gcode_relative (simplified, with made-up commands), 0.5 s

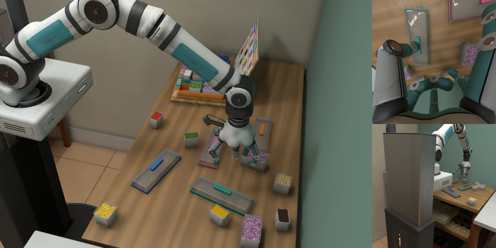R 713 66 135, 5 2 -100, 90 42 5, 79, tips 0 -57 146, 110 -36 130, 25 35 146, -25 35 147, 20 7 94. Base. Camera 804 -770 954, -22 74 -64, 95 30 2

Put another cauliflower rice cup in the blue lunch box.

G91 G1 X64.9 Y-111.8 Z-16.6 A0.2 B0.1 C-14.4 S79.9
